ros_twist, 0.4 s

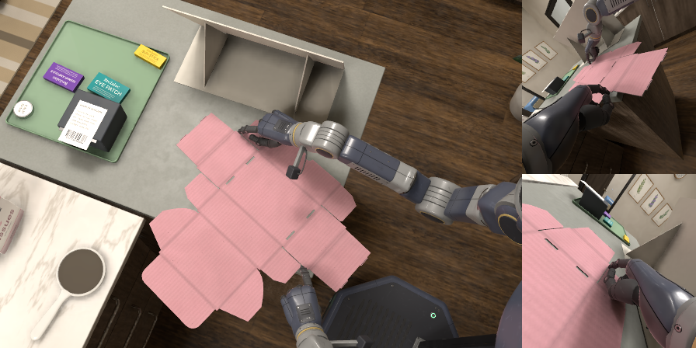R 636 -233 877, 26 -1 -97, 96 -3 26, 0, tips 33 78 94, 28 110 121, 6 40 64, -10 37 58, -22 37 54. L 364 70 877, 16 -18 -97, -63 73 -25, 0, tips 33 -78 94, 29 -110 121, 6 -40 64, -10 -37 59, -22 -37 55. Base. Camera 389 234 2096, 16 -30 -94, -87 -49 0

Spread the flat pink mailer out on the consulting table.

right_twist: {linear: {x: -0.131, y: -0.028, z: 0.000}, angular: {x: 0.01, y: 0.02, z: 0.08}}
right_gripper: {position: 0.000}
right_thumb: {thumb_x: 0.000, thumb_y: 0.000, thumb_z: 0.000}
right_index: {index_x: 0.000, index_y: 0.000, index_z: 0.000}
right_middle: {middle_x: 0.000, middle_y: 0.000, middle_z: 0.000}
right_ring: {ring_x: 0.000, ring_y: 0.000, ring_z: 0.000}
right_little: {little_x: 0.000, little_y: 0.000, little_z: 0.000}
left_twist: {linear: {x: -0.028, y: 0.092, z: -0.013}, angular: {x: -0.01, y: -0.01, z: 0.02}}
left_gripper: {position: 0.000}
left_thumb: {thumb_x: 0.000, thumb_y: 0.000, thumb_z: 0.000}
left_index: {index_x: 0.000, index_y: 0.000, index_z: 0.000}
left_middle: {middle_x: 0.000, middle_y: 0.000, middle_z: 0.000}
left_ring: {ring_x: 0.000, ring_y: 0.000, ring_z: 0.000}
left_little: {little_x: 0.000, little_y: 0.000, little_z: 0.000}
cmd_vel: {linear: {x: 0.000, y: 0.000}, angular: {z: 0.000}}
